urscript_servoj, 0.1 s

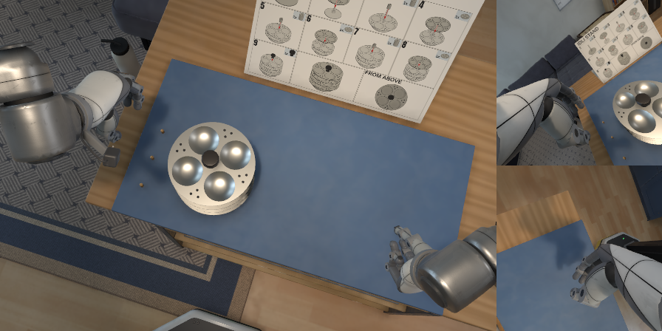R joints 74 84 -81 120 -92 65 22, 520 -278 133, 64 37 -67, -58 -34 -75, 16, tips 16 34 134, 25 67 135, 7 67 135, -11 43 71. L joints 119 82 -112 120 -101 54 -116, 550 249 262, 0 0 -100, -100 3 0, 46, tips 13 -19 134, 26 -82 135, 7 -82 135, -11 -44 71. Torso joints 659. Base. Camera 314 -44 1039, 27 8 -96, 30 -95 0
servoj([1.2922, 1.4681, -1.4052, 2.0904, -1.6020, 1.1259, 0.3882]) # right
rq_move(215) # right
set_thumb([0.016, 0.034, 0.134]) # right
set_index([0.025, 0.067, 0.135]) # right
set_middle([0.007, 0.067, 0.135]) # right
set_ring([-0.011, 0.043, 0.071]) # right
servoj([2.0818, 1.4388, -1.9490, 2.0896, -1.7554, 0.9395, -2.0201]) # left
rq_move(142) # left
set_thumb([0.013, -0.019, 0.134]) # left
set_index([0.026, -0.082, 0.135]) # left
set_middle([0.007, -0.082, 0.135]) # left
set_ring([-0.011, -0.044, 0.071]) # left
set_torso([0.659])
set_base([0.000, 0.000, 0.0000])

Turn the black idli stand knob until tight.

servoj([1.2918, 1.4672, -1.4056, 2.0885, -1.6022, 1.1262, 0.3875]) # right
rq_move(214) # right
set_index([0.025, 0.067, 0.134]) # right
set_ring([-0.011, 0.043, 0.072]) # right
servoj([2.0810, 1.4499, -1.9497, 2.0806, -1.7442, 0.9420, -2.0448]) # left
set_thumb([0.014, -0.020, 0.134]) # left
set_base([0.000, 0.000, 0.0003])
